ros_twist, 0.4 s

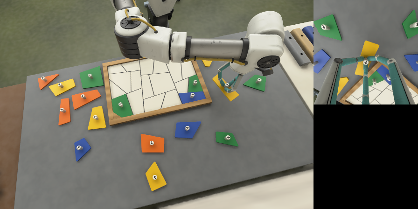R 613 39 70, 1 0 -100, -1 -100 0, 10, tips 0 -11 199, 10 6 199, -10 6 199. Base. Camera 814 -352 700, -36 12 -92, 41 91 -4

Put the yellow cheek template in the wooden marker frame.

twist: {linear: {x: -0.257, y: -0.089, z: 0.000}, angular: {x: -0.02, y: 0.00, z: 1.09}}
gripper: {position: 0.000}
thumb: {thumb_x: 0.000, thumb_y: 0.000, thumb_z: 0.000}
index: {index_x: -0.002, index_y: -0.001, index_z: -0.002}
middle: {middle_x: 0.003, middle_y: -0.003, middle_z: -0.003}
cmd_vel: {linear: {x: 0.000, y: 0.000}, angular: {z: 0.000}}
